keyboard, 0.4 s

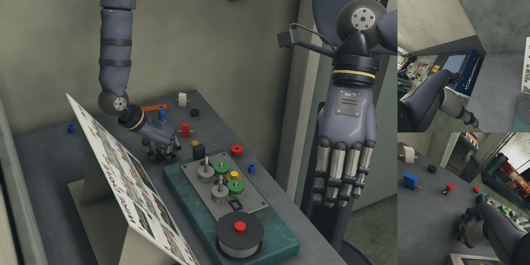R -98 838 963, 0 100 0, 98 0 18, 21, tips 15 28 124, 23 63 125, 6 65 125, -10 40 59, -21 40 54. L 194 501 539, 0 100 0, 26 0 97, 96, tips 15 12 123, 21 -106 124, 4 -106 125, -13 -107 122, -28 -104 102. Camera 1739, 0 62 78, 100 0 0

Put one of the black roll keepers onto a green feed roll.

R> d2 r34 s2 q1 l1 x15 ring -1 2 -3 little 0 1 -1
